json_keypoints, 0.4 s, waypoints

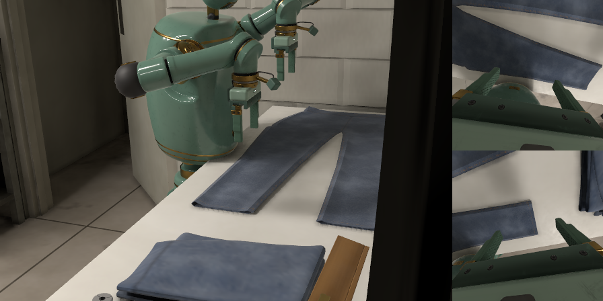R 360 -442 232, 0 0 -100, 0 -100 0, 110. L 347 -31 297, 0 0 -100, 0 -100 0, 110. Base. Camera 872 -1826 700, -36 87 -33, 93 37 -4
{"right": {"points": [359.7, -442.2, 352.1, 359.6, -377.1, 232.2, 359.6, -507.1, 232.1]}, "left": {"points": [347.2, -31.2, 416.6, 347.2, -96.1, 296.6, 347.1, 33.9, 296.7]}, "base": [0.0, 0.0, 0.000]}

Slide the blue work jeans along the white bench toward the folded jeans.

{"right": {"points": [376.6, -442.1, 348.4, 379.3, -376.9, 228.6, 379.3, -506.9, 228.3]}, "left": {"points": [360.6, -3.0, 414.6, 363.5, -67.2, 294.6, 363.5, 61.3, 294.6]}, "base": [0.0, -0.2, 0.000]}
